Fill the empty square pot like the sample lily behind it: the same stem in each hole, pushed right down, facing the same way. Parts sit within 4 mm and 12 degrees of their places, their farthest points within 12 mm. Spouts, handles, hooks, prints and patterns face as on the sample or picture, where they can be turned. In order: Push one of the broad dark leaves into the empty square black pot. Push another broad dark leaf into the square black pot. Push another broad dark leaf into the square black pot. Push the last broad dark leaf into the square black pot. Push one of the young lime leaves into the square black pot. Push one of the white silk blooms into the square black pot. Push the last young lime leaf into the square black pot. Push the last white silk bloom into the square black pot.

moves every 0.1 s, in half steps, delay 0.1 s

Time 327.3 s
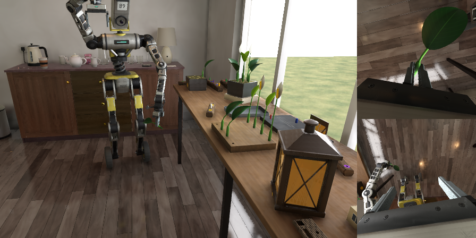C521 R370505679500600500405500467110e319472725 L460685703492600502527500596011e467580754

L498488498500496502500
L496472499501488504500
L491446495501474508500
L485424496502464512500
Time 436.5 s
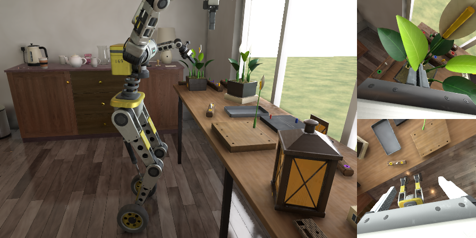C521 R539505572500600500491500400110e476473544 L533574779562571534553494416004e429550750

L500520500
L500518500e500508498
L500518500
L500520500498500502500
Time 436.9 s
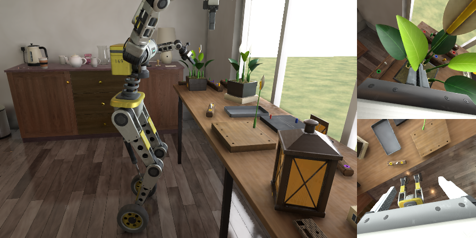C521 R538505572500600500491500400110e476474544 L533576779562571534553494416004e429551750

L500520500
L500516500496500503500
hold
hold
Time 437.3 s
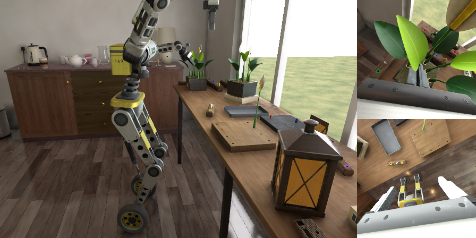C521 R538505572500600500491500400110e476473544 L533578779562571534553494416004e429551750

L500508500498500502500
L500502500500500500516
hold
hold
hold
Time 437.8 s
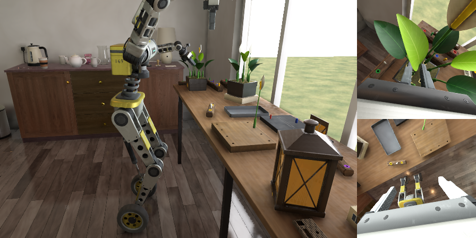C521 R539505572500600500491500400110e476474544 L533578779562571534553494416020e428551750

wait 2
L489494494
L476486485
L464476475498498502500
L463466465e476508487
